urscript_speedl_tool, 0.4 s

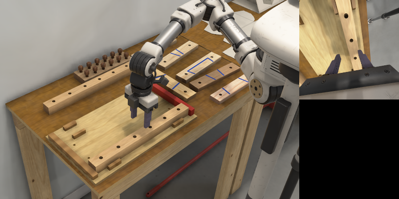R 5 899 1009, 0 100 0, 69 1 -72, 54. Base. Camera 994, 3 63 78, 100 -4 0

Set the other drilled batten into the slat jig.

speedl(in_tool([0.035, -0.228, -0.031, 0.00, 0.00, 0.00]), a=5)
rq_move(140)
set_base([0.000, 0.000, 0.000])
